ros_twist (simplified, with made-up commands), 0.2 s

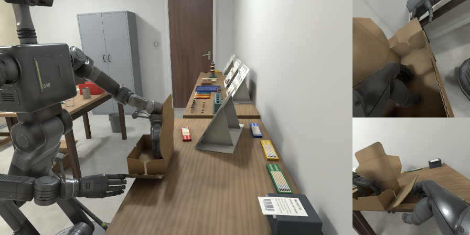R 375 -146 49, 18 85 -50, 96 -4 28, 59, tips 15 10 124, 21 84 125, 4 85 125, -13 85 122, -28 87 110. L 432 146 18, -3 -3 -100, -43 90 -1, 49, tips 15 -15 124, 22 -79 125, 4 -79 125, -13 -80 122, -28 -81 110. Base. Camera 811 -826 535, -25 92 -31, 97 25 -4

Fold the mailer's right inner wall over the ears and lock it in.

right_twist: {linear: {x: 0.093, y: 0.074, z: 0.085}, angular: {x: -0.57, y: -1.03, z: 0.85}}
right_gripper: {position: 0.060}
right_thumb: {thumb_x: 0.000, thumb_y: 0.000, thumb_z: 0.000}
right_index: {index_x: -0.001, index_y: 0.005, index_z: 0.000}
right_middle: {middle_x: 0.000, middle_y: 0.000, middle_z: 0.000}
right_ring: {ring_x: 0.000, ring_y: 0.000, ring_z: 0.000}
right_little: {little_x: 0.000, little_y: 0.000, little_z: 0.000}
left_twist: {linear: {x: 0.000, y: 0.000, z: 0.000}, angular: {x: 0.00, y: 0.00, z: 0.00}}
left_gripper: {position: 0.052}
left_thumb: {thumb_x: 0.000, thumb_y: 0.000, thumb_z: 0.000}
left_index: {index_x: 0.000, index_y: 0.000, index_z: 0.000}
left_middle: {middle_x: 0.000, middle_y: 0.000, middle_z: 0.000}
left_ring: {ring_x: 0.000, ring_y: 0.000, ring_z: 0.000}
left_little: {little_x: 0.000, little_y: 0.000, little_z: 0.000}
cmd_vel: {linear: {x: 0.000, y: 0.000}, angular: {z: 0.00}}
